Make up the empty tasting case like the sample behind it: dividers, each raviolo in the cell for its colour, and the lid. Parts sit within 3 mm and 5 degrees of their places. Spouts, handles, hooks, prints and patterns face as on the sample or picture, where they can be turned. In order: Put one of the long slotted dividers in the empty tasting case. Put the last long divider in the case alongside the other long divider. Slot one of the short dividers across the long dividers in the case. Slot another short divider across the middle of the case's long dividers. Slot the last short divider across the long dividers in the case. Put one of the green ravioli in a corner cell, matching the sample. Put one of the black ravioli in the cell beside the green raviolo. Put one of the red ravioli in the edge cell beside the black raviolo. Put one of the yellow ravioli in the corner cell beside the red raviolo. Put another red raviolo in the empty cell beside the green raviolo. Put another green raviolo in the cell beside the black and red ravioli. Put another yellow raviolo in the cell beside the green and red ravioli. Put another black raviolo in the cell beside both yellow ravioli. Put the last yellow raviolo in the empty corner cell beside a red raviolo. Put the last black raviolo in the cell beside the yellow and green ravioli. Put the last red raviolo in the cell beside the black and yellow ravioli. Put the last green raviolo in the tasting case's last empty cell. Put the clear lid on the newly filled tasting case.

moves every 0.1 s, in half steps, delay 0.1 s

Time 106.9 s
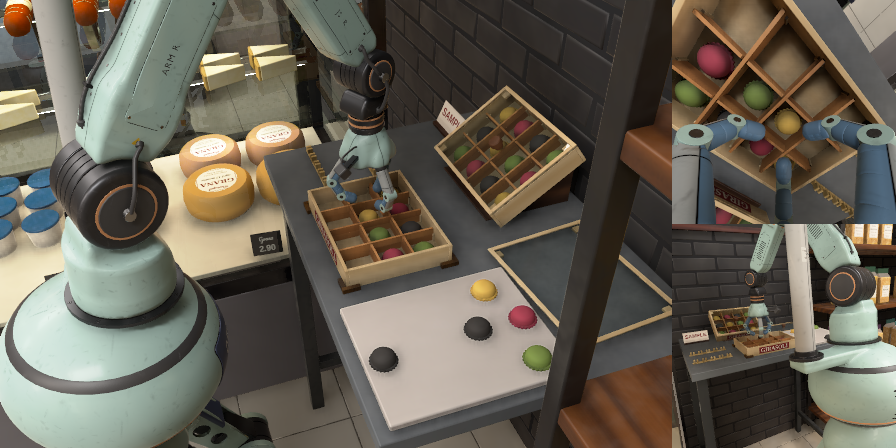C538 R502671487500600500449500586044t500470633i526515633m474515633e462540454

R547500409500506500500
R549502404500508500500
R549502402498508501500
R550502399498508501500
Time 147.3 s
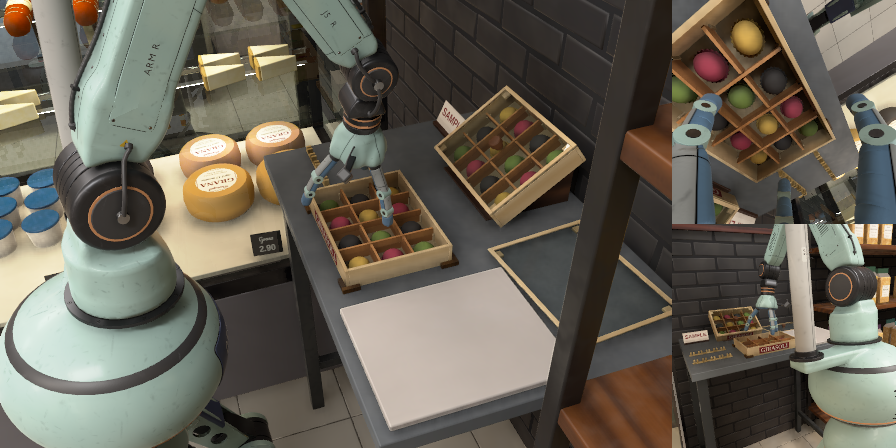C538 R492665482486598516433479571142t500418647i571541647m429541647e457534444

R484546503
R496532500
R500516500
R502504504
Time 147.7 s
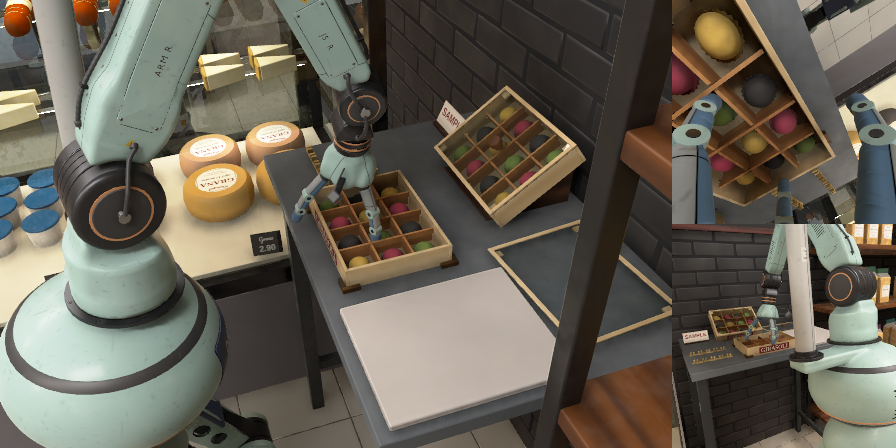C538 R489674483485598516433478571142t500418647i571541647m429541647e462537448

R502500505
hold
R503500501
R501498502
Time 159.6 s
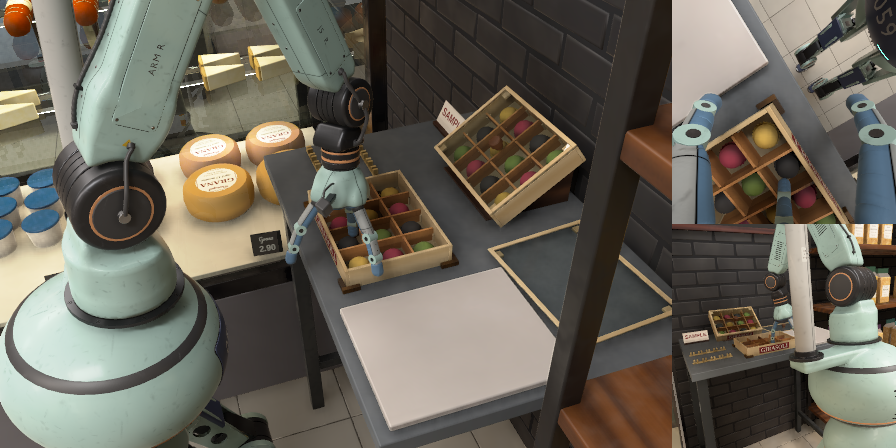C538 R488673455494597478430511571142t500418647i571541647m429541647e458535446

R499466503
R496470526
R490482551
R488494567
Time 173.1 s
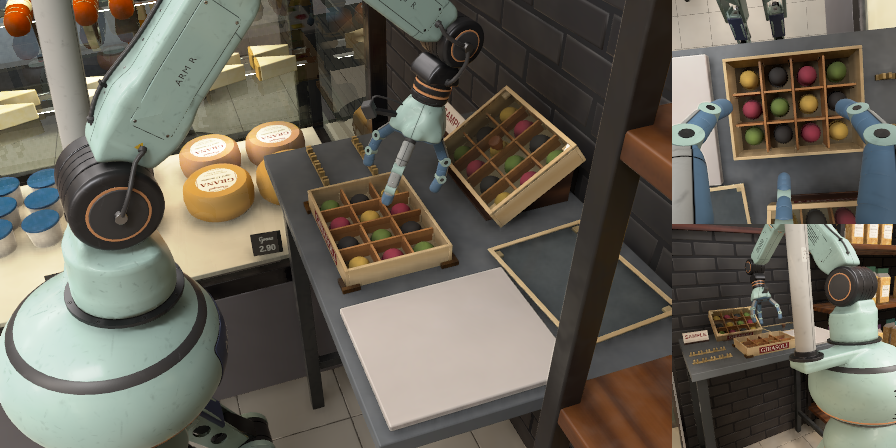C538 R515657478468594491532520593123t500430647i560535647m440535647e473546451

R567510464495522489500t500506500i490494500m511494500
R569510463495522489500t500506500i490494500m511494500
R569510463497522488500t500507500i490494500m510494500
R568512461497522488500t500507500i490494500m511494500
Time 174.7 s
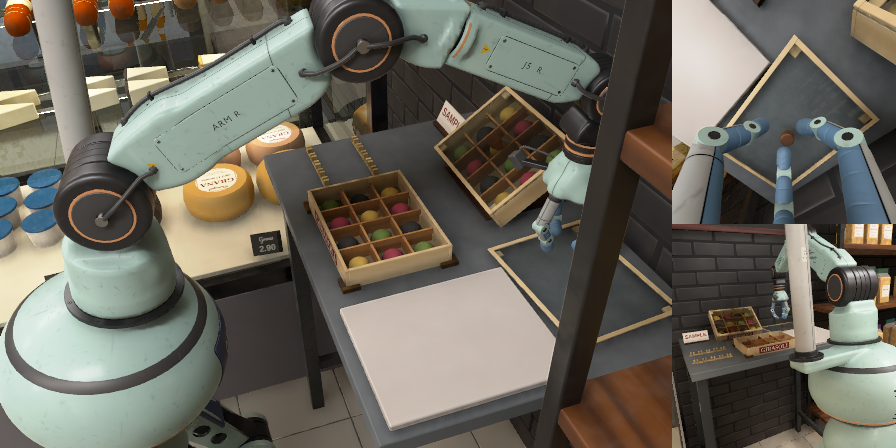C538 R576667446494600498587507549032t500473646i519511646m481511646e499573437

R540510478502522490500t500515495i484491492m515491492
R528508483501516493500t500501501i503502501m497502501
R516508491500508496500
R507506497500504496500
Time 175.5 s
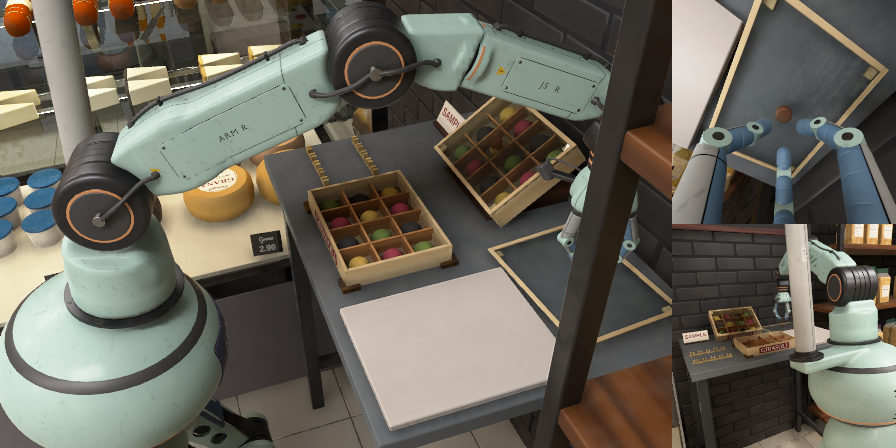C538 R585669441500600500594500535033t500476647i521512646m479512646e502580433

R495514504t500499500
R490530507
R490544507
R493546505
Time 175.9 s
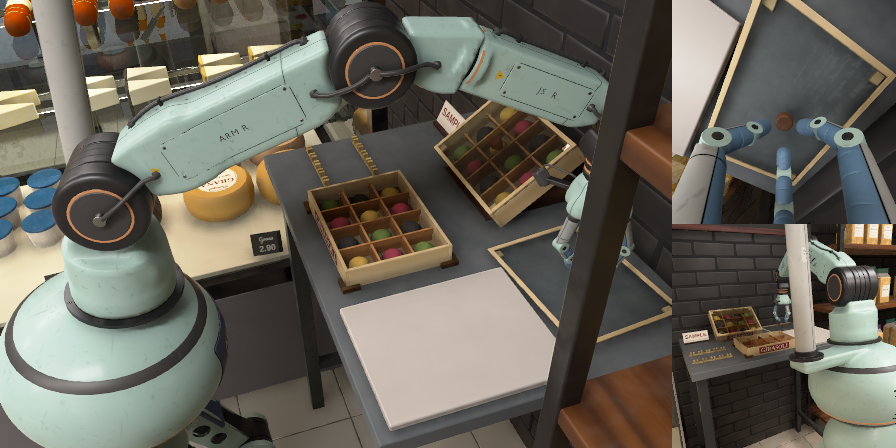C538 R583673442500600500594500535033t500475647i521512646m479512646e502580434

R499538503
R500526500
R500512500
hold
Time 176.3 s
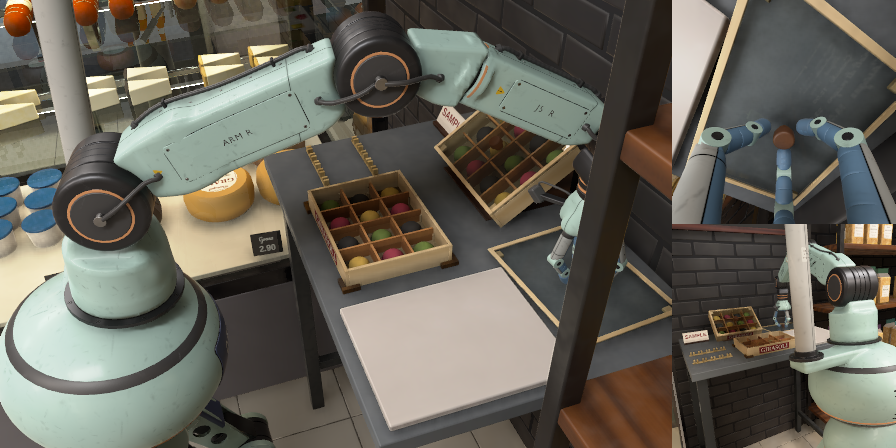C538 R583681443500600500594500535033t500475647i521512646m479512646e504583434

hold
Rt500506499i496498500m504498500
hold
Rt500506500i496498500m504498500
Rt500504500i496497500m504498500
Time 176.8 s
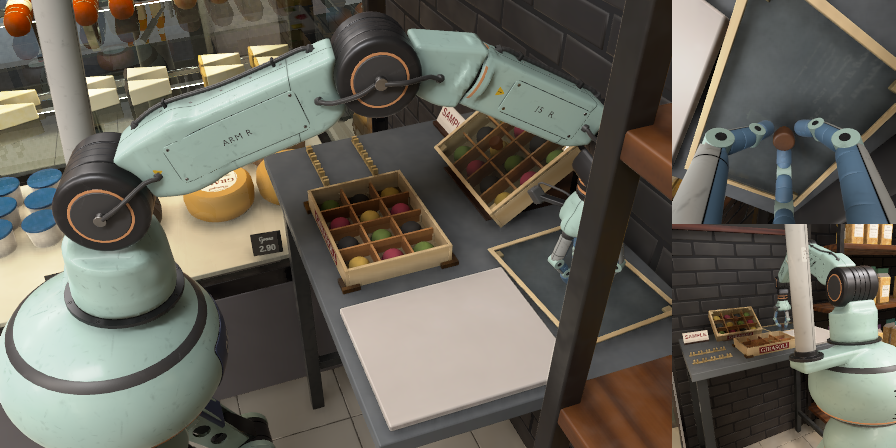C538 R583681443500600500594500535026t500480646i519511647m482511646e504583434

Rt500504500i496497500m504498500
Rt500499500i496497500m504498500
Rt500504498i495497497m505497497
Rt500513493i484491490m516491490
Rt500522488i475486482m525486482
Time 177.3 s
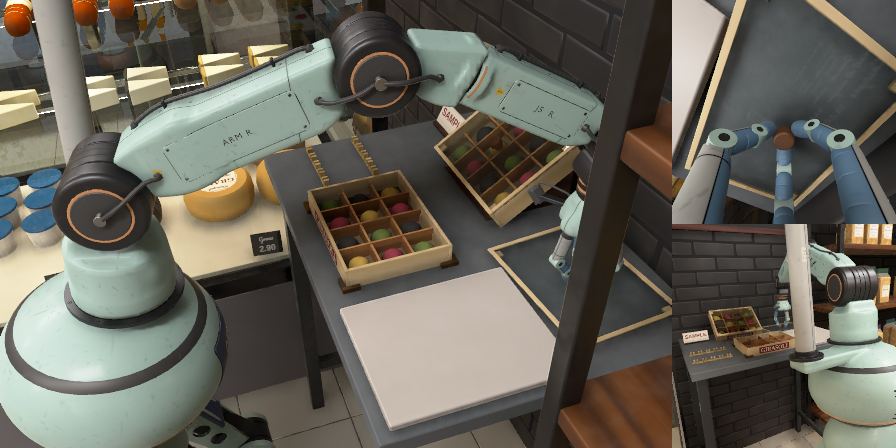C538 R583681443500600500594500535021t500481646i516509647m484509646e504583434

Rt500523487i473485481m527484481
R500498500t500522488
R500492500m526484482
R500484500
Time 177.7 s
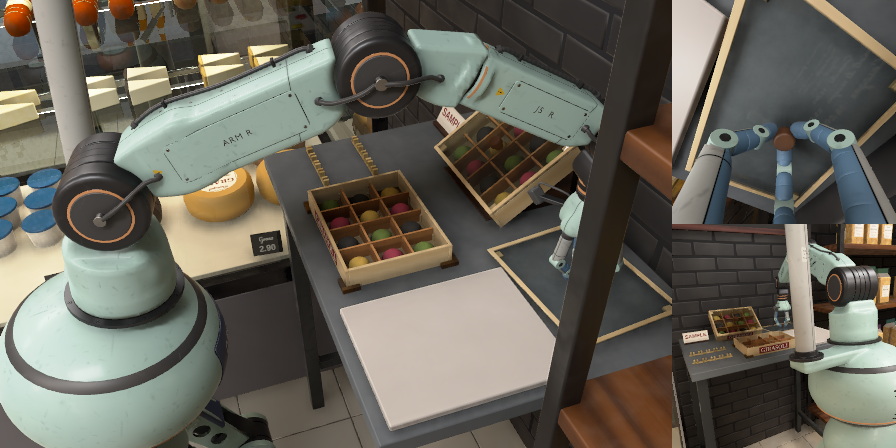C538 R583681443500600500594500535018t500483645i515508646m485509645e504583434

R500468500
R497452499
R481440497500502500500
R460442494
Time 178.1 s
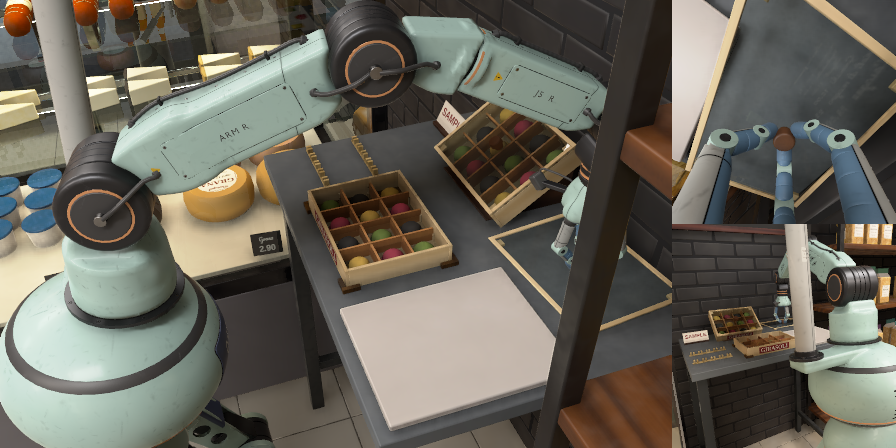C538 R582673443500600500594500534018t500483645i515508646m485509645e502580434

R433456488
R409476483500502500500
R399490484
R396498482
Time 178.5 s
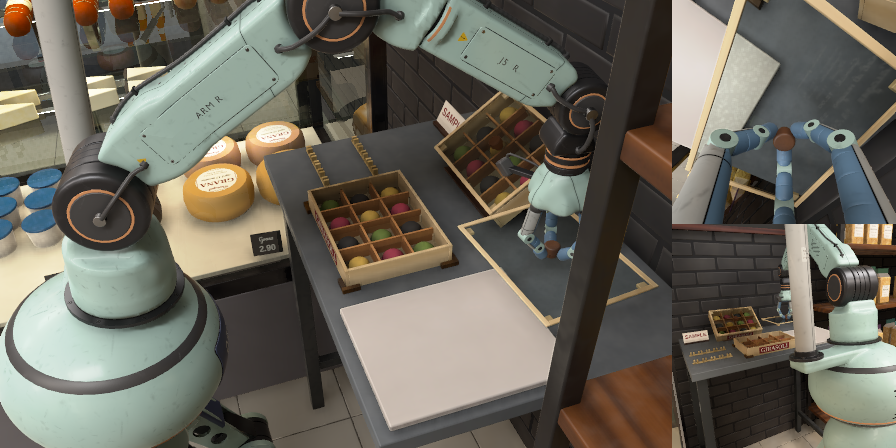C538 R566665440501600500594499533018t500483645i515508646m485509645e492561433

R396500482499502503500
R396500482
R395500485501502502500
R398498492501502502500
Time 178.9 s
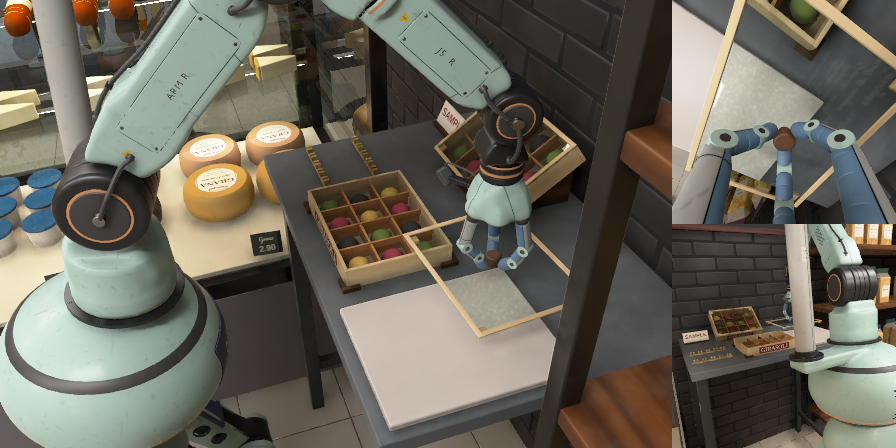C538 R543665436501600500595499532018t500483645i515508646m485509645e479546431

R401498513
R408500539499502503500
R426500565
R443500584500502500500
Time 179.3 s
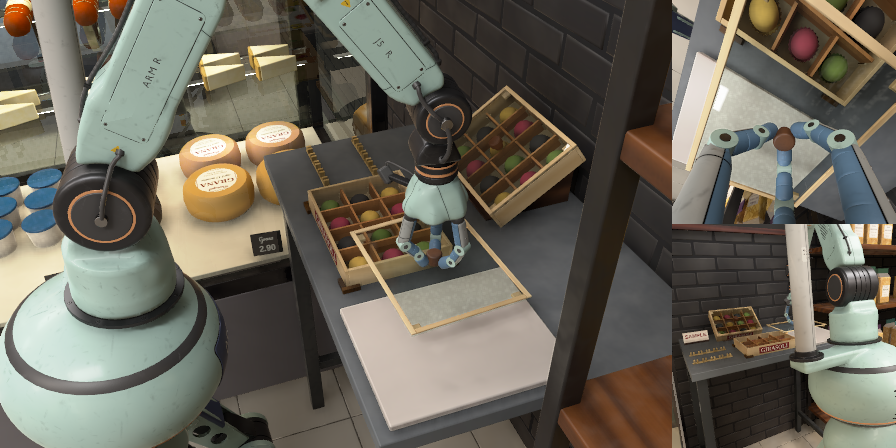C538 R522665441500600500595500530018t500483645i515508646m485509645e466537432

R454500595500504500500
R460498597
R460500598
R461500596503502501500
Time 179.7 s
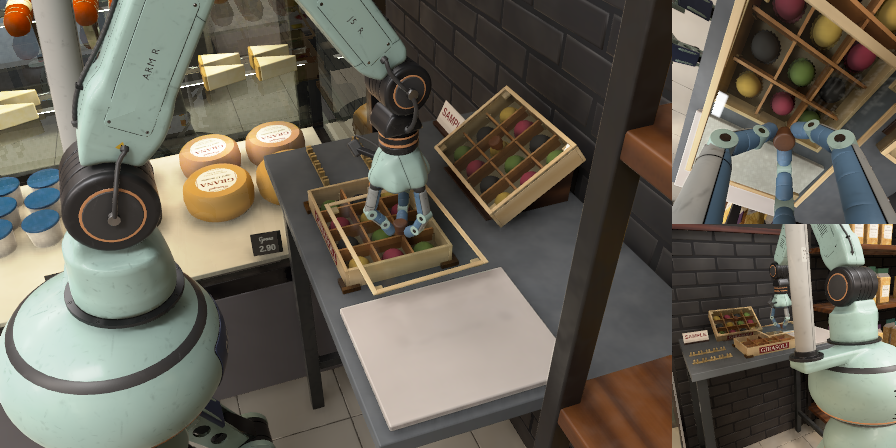C538 R511665461501600499596500529018t500483645i515508646m485509645e461535439

R465502585
R472504571501502502500
R481508550
R490510531
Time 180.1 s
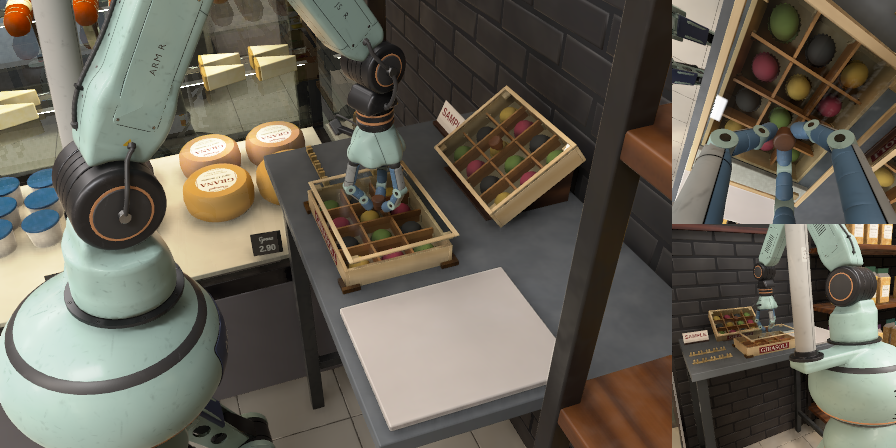C538 R504666479500600499596500527018t500483645i515508646m485509645e459536447

R495506513
hold
hold
hold
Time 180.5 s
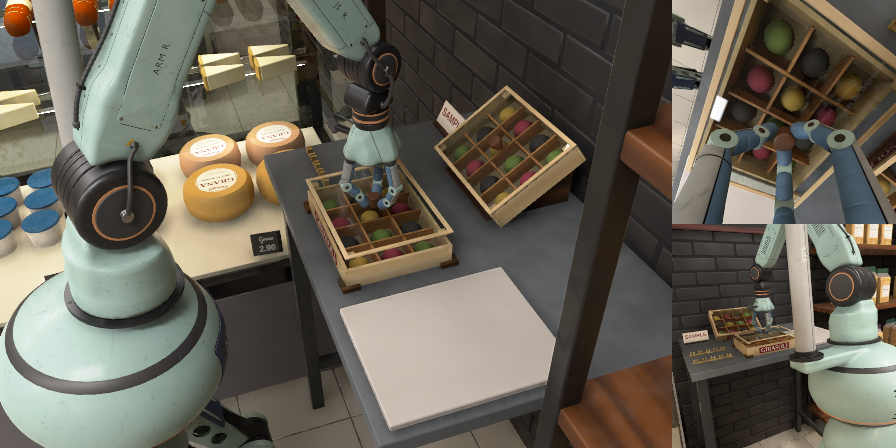C538 R503667481500600500596500527018t500483645i515508646m485509645e459537449

R500502500
R500506500
R500510500500502500500
R500510500
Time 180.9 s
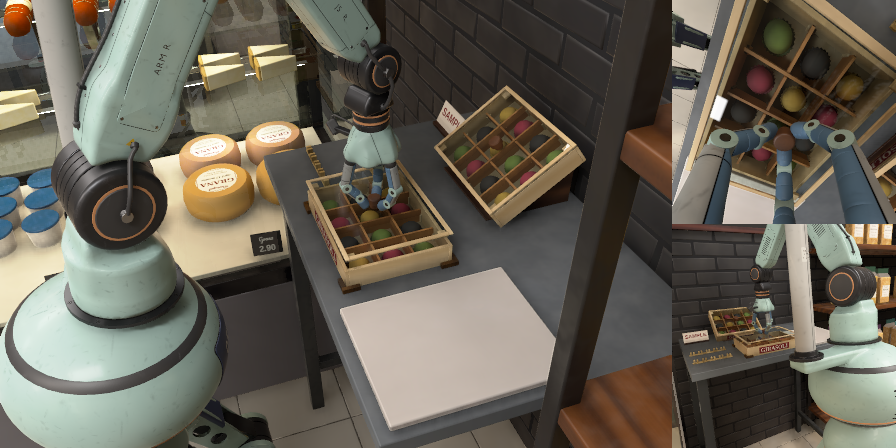C538 R503668481500600500596500527018t500483645i515508646m485509645e460537449

R499508498m525483481
R499506498
hold
hold
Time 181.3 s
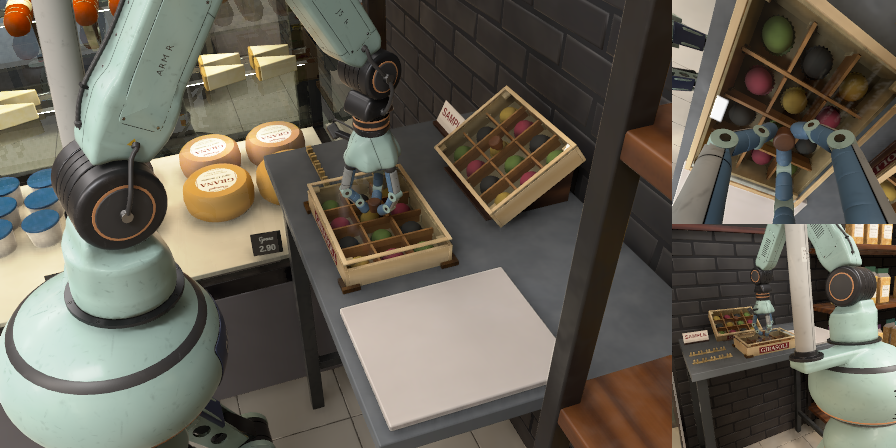C538 R503670481500600500596500526018t500483645i515508646m485509645e461538450

hold
R500500500501500502500
hold
R500502500500498500500
R500504500
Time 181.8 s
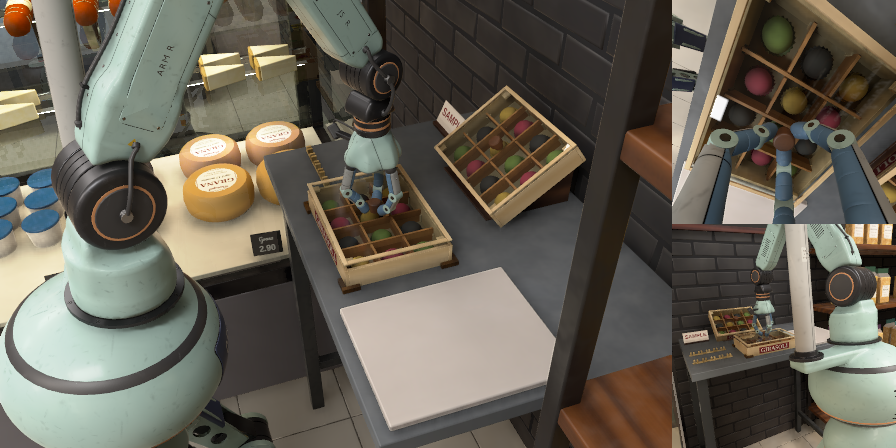C538 R503670481499600500596501527018t500483645i515508646m485509645e461538450

R500506500
R500508500
R500510500
R500508500
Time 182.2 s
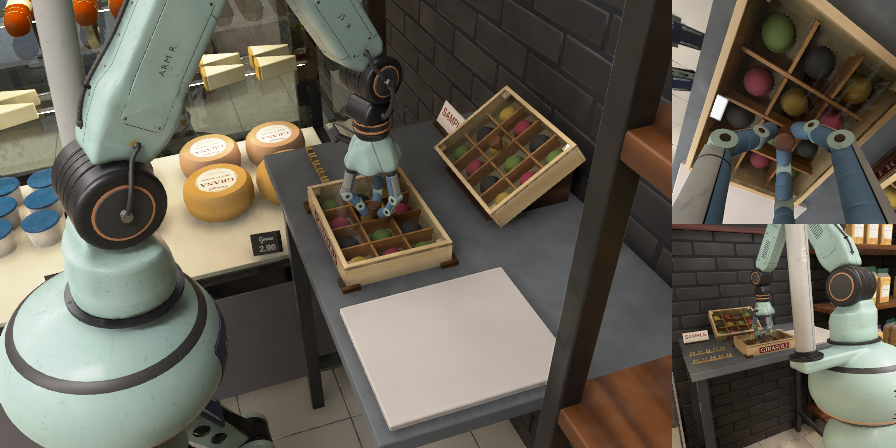C538 R503672481499600500596501527018t500483645i515508646m485509645e462539450

R500504500
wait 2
Rt500511495i486492492m514491492
R500502500t500501500i499500500m501500500
Rt500498500i502501500m498501500
R500500500t500496500i503502500m497502500
R500496500t500489500i509505500m491505500
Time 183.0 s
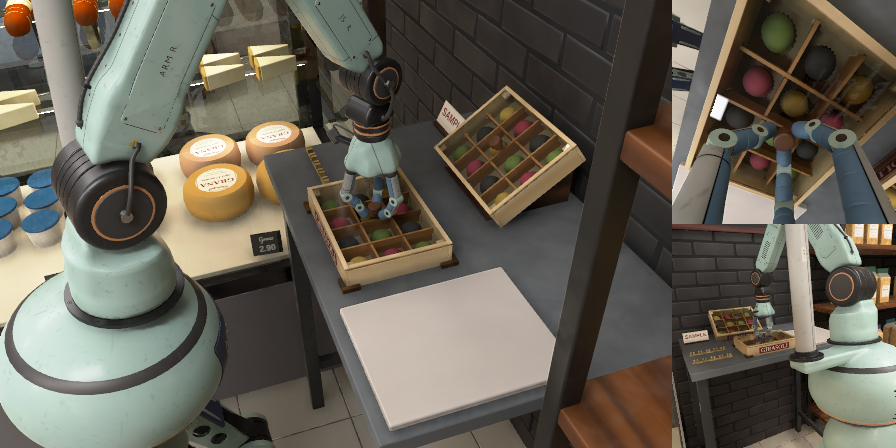C538 R503672481499600500596501527022t500481646i516509646m483510646e463539451

R500488500t500474500i522513500m478513500
R500470500t500478501i519511501m481511501
R500450500t500486500
R492432497i505503500
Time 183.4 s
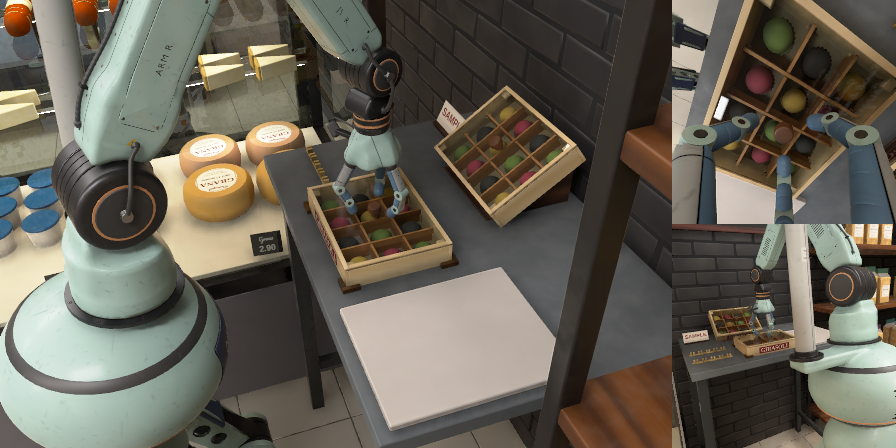C538 R503667481499600500596501527065t500458647i534520647m465520646e461537449

R482424495
R467428490
R460442489
R465460491
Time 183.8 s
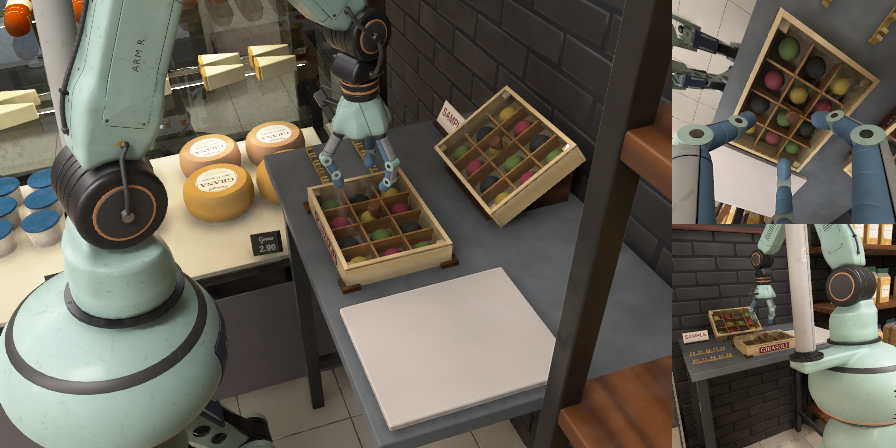C538 R498652480500600500596500527070t500457646i537521647m463522647e449530442

R475478493
R488490497
hold
hold
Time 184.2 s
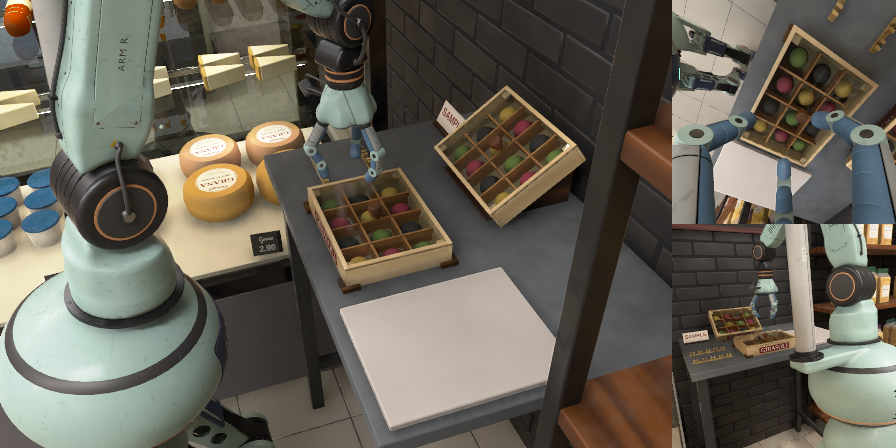C538 R493647478499600500596500527070t500457646i537521647m463522647e442527438

hold
hold
hold
hold
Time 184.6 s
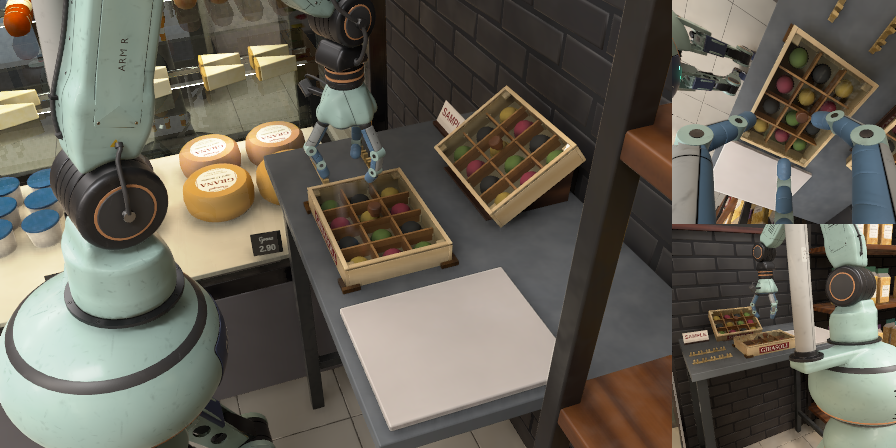C538 R493647478499600500596501527070t500457646i537521647m463522647e443527438

hold
hold
hold
hold
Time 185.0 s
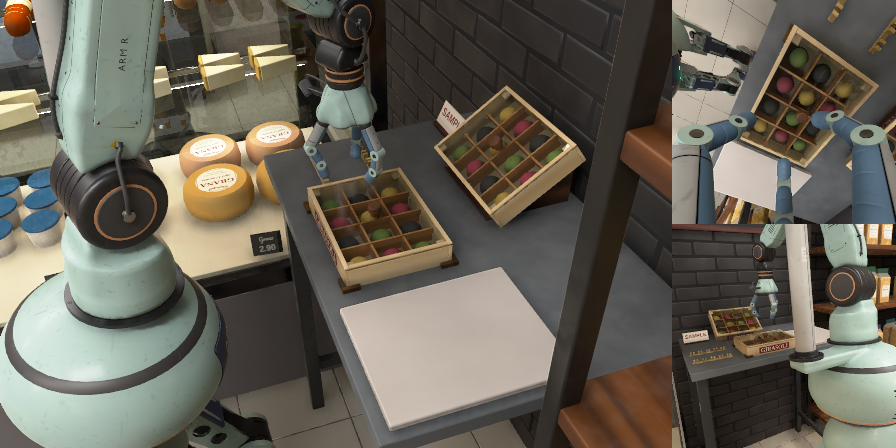C538 R494647478499600500596501527070t500457646i537521647m463522647e443527438

done
